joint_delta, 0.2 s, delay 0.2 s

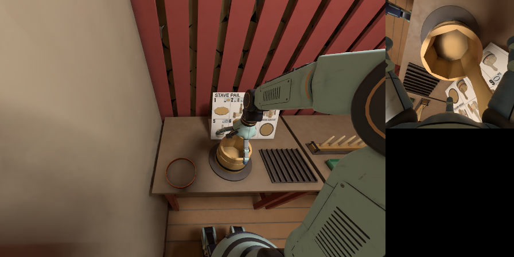R joints 2 9 116 0 47 -3, 399 -13 188, 1 0 -100, 100 1 1, 142, tips 0 -104 131, 91 53 132, -91 53 132. Torso joints 273. Base. Camera 51 209 700, 65 -1 -76, -2 -100 0

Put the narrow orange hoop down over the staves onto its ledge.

R410373579484552600500t500495496i503502498m496502497 B500500500
